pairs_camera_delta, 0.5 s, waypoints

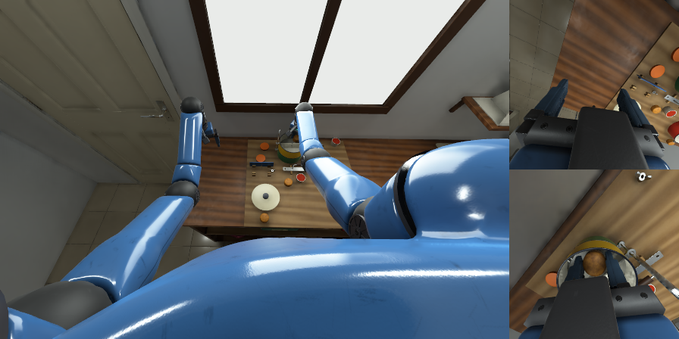R 246 -184 986, 9 39 92, 80 51 -30, 41. L -226 -114 809, 0 49 87, 97 -22 13, 94. Base. Camera 893, 0 -49 -87

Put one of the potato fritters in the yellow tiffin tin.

R: position x=+2 y=+11 z=+17 grip=+4 | L: position x=+0 y=+0 z=+0 | base forward=+0 left=+0 turn_left=+0.0
